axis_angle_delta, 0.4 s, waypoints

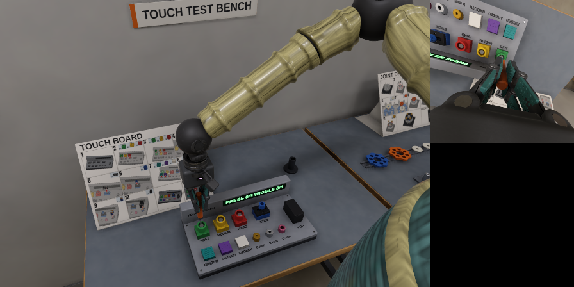R 569 180 189, 0 0 -100, -4 100 0, 11. Base. Camera 52 279 799, 76 -22 -61, -29 -96 -1

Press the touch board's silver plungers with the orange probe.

position: 0.2 -0.2 -2.4; gripper: 0.0
base: 0.0 0.0 0.0
